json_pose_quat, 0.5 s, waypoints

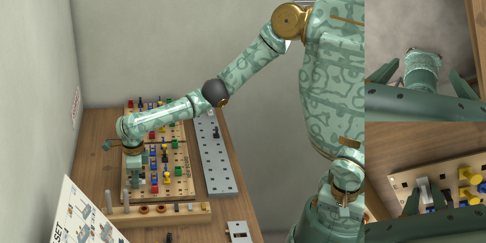R 392 -574 834, -1 1 -100, -81 -59 0, 27. L 346 43 899, 0 0 -100, 0 -100 0, 110. Base. Camera 1315 165 1774, -73 -45 -52, -52 85 0
{"right": {"position": [0.392, -0.574, 0.834], "rotation": [0.001, -0.892, 0.452, 0.006], "gripper": 0.027}, "left": {"position": [0.346, 0.043, 0.899], "rotation": [0.000, -1.000, 0.000, 0.000], "gripper": 0.110}, "base": [0.000, 0.000, 0.000]}

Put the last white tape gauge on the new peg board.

{"right": {"position": [0.393, -0.574, 0.867], "rotation": [0.001, -0.892, 0.452, 0.002]}, "left": {"position": [0.346, 0.042, 0.899]}, "base": [0.000, 0.000, 0.001]}
